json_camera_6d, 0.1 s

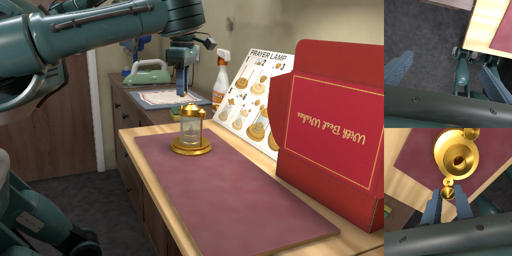R -28 -108 877, -2 94 33, -30 31 -90, 21. L -229 -289 1056, -2 94 33, 37 32 -87, 110. Base. Camera 363, 2 -94 -33
{"right": {"position": [-0.028, -0.108, 0.877], "rotation": [0.955, 0.119, -0.273, -0.297, 0.310, -0.903], "gripper": 0.021}, "left": {"position": [-0.229, -0.289, 1.056], "rotation": [0.929, -0.107, 0.353, 0.369, 0.316, -0.874], "gripper": 0.110}, "base": [0.000, 0.000, 0.000]}

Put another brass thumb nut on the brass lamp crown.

{"right": {"position": [-0.029, -0.095, 0.882], "rotation": [0.952, 0.122, -0.281, -0.305, 0.309, -0.901], "gripper": 0.017}, "left": {"position": [-0.229, -0.289, 1.056], "rotation": [0.929, -0.107, 0.353, 0.369, 0.316, -0.874], "gripper": 0.110}, "base": [0.000, 0.000, 0.000]}
